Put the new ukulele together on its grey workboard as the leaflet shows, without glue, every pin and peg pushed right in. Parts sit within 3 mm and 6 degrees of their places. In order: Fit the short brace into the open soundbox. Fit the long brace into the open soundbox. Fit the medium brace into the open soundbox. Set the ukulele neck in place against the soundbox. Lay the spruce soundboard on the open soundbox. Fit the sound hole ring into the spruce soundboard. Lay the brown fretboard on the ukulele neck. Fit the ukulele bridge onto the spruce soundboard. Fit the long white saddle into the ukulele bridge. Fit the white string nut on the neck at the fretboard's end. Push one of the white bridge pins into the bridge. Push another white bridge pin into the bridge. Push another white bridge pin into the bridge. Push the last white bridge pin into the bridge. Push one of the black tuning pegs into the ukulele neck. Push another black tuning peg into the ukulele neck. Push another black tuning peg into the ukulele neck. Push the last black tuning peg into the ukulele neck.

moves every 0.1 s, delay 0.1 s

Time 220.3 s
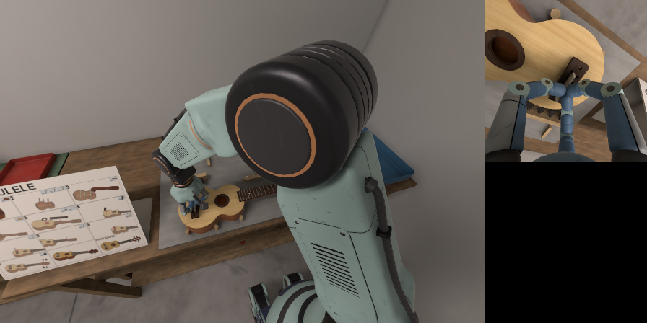C550 R457645322498600499403497476001t500491633i506505633m494505632e512525285

R500503501499501504500
R500504500
R500505500
R500506500
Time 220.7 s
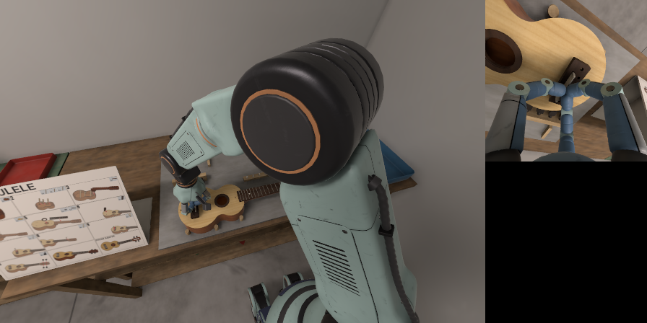C550 R457647323493600498403493476001t500491633i506505633m494505632e514524285

R500506500
hold
hold
hold
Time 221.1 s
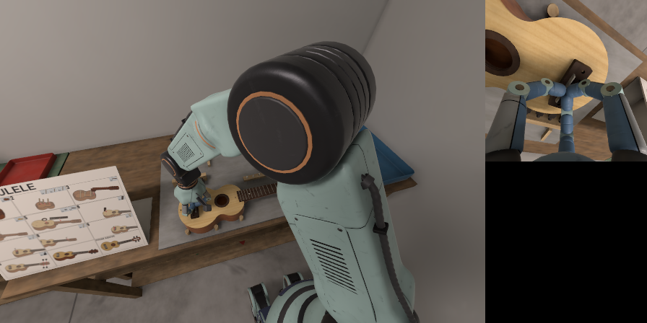C550 R457649323493600498403493476001t500491633i506505633m494505632e513525286

Rt500501498i499497497m501498498
Rt500497499i504500499m496501499
Rt500494500i507503500m493502501
Rt500494501i507503501m493503501
Rm496502501
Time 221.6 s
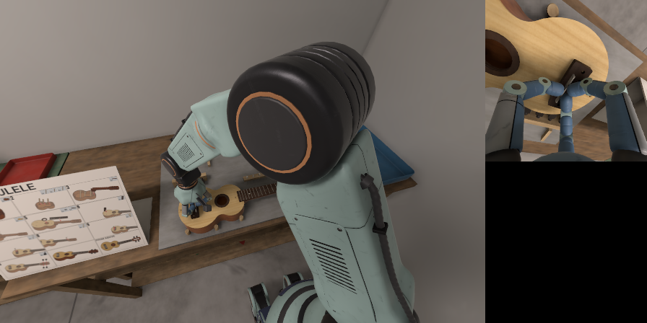C550 R457649323493600498403493476010t500486632i510506632m489506632e513525286

hold
Rt500498501
hold
hold
